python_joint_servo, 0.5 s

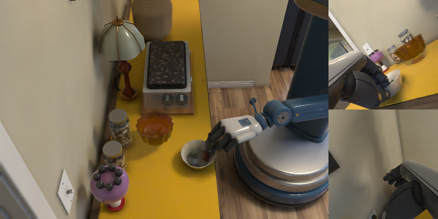R joints -11 142 6 143 -104 89 26, 525 -527 1386, 65 -39 -66, -51 -86 0, 136, tips 21 -15 175, 30 148 177, 6 149 178, -18 150 173, -40 147 146. L joints 5 8 -30 96 -11 -21 21, 744 -28 893, 58 -24 -78, -72 30 -62, 0, tips 22 -57 176, 33 -76 177, 10 -76 177, -14 -57 90, -30 -56 81. Torso joints 563. Camera 1401 446 1972, -45 -51 -73, -72 69 -4
right.servo_j([-0.190, 2.478, 0.108, 2.490, -1.815, 1.556, 0.448])
right.gripper.move(0.136)
right.move_thumb(0.021, -0.015, 0.175)
right.move_index(0.030, 0.148, 0.177)
right.move_middle(0.006, 0.149, 0.178)
right.move_ring(-0.018, 0.150, 0.173)
right.move_little(-0.040, 0.147, 0.146)
left.servo_j([0.085, 0.141, -0.516, 1.669, -0.196, -0.373, 0.374])
left.gripper.move(0.000)
left.move_thumb(0.022, -0.057, 0.176)
left.move_index(0.033, -0.076, 0.177)
left.move_middle(0.010, -0.076, 0.177)
left.move_ring(-0.014, -0.057, 0.090)
left.move_little(-0.030, -0.056, 0.081)
torso.move(0.563)

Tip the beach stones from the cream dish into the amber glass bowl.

right.servo_j([-0.189, 2.478, 0.107, 2.491, -1.816, 1.556, 0.449])
left.servo_j([0.068, 0.131, -0.500, 1.701, -0.224, -0.328, 0.367])
left.gripper.move(0.001)
left.move_thumb(0.024, -0.087, 0.163)
left.move_index(0.030, -0.060, 0.171)
left.move_middle(0.008, -0.060, 0.169)
left.move_ring(-0.014, -0.058, 0.083)
left.move_little(-0.030, -0.058, 0.075)
